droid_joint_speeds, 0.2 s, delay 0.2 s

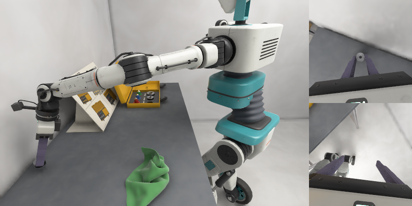R joints 104 74 -88 130 -77 99 -124, 330 -299 199, 0 0 -100, 0 -100 0, 128. L joints 81 84 -101 47 87 -59 46, 335 840 54, 7 36 -93, 98 -21 -1, 35. Torso joints 336. Base. Camera -311 823 497, 69 -58 -43, -65 -76 -3

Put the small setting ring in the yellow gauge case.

[0.00, 0.00, 0.00, 0.00, 0.00, 0.00, 0.00, 0.00, 0.08, 0.28, 0.23, 1.20, -0.46, -0.53, 0.97, 1.00, 0.000, 0.000, 0.000, 0.00]
